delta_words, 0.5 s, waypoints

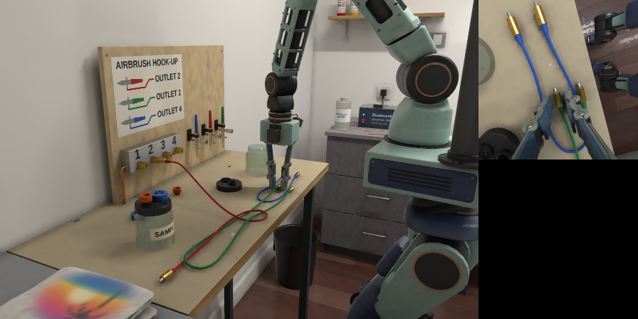R 112 386 1061, 0 100 0, 87 0 -49, 23. Base. Camera 407, 0 29 96, 100 0 0

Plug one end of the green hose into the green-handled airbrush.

R right 0 close 23 B500500500
